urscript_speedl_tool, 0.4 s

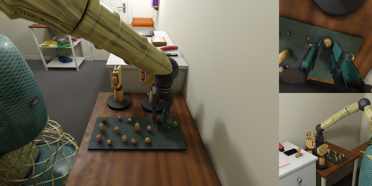R 97 454 449, 0 100 0, 100 0 -3, 30. Base. Camera 506, 1 58 81, 100 -2 0

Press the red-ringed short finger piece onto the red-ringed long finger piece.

speedl(in_tool([0.000, -0.002, 0.023, 0.00, 0.00, 0.00]), a=5)
rq_move(188)
set_base([0.000, 0.000, 0.000])
